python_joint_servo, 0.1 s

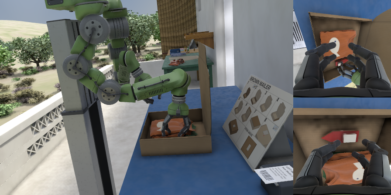R joints -10 -36 66 70 130 136 -42, 365 -142 67, -13 0 -99, -99 -1 13, 54, tips 19 -10 146, 18 59 149, -18 35 146, -18 -34 147. L joints -67 -40 28 137 29 -143 -70, 262 48 186, 47 0 -88, 88 1 47, 30, tips 18 23 147, 18 -23 146, -18 -23 146, -18 23 146. Torso joints 777. Base. Camera 397 -1215 544, -14 95 -26, 99 11 -12
right.servo_j([-0.172, -0.633, 1.154, 1.217, 2.269, 2.381, -0.726])
right.gripper.move(0.054)
right.move_thumb(0.019, -0.010, 0.146)
right.move_index(0.018, 0.059, 0.149)
right.move_middle(-0.018, 0.035, 0.146)
right.move_ring(-0.018, -0.034, 0.147)
left.servo_j([-1.168, -0.705, 0.491, 2.385, 0.500, -2.494, -1.214])
left.gripper.move(0.030)
left.move_thumb(0.018, 0.023, 0.147)
left.move_index(0.018, -0.023, 0.146)
left.move_middle(-0.018, -0.023, 0.146)
left.move_ring(-0.018, 0.023, 0.146)
torso.move(0.777)
base.move(0.000, 0.000, 0.000)

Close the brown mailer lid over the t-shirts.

right.servo_j([-0.177, -0.738, 1.193, 1.361, 2.265, 2.362, -0.711])
right.gripper.move(0.053)
right.move_thumb(0.019, -0.009, 0.146)
right.move_index(0.018, 0.059, 0.147)
right.move_ring(-0.018, -0.035, 0.146)
left.servo_j([-1.170, -0.705, 0.492, 2.385, 0.500, -2.495, -1.213])
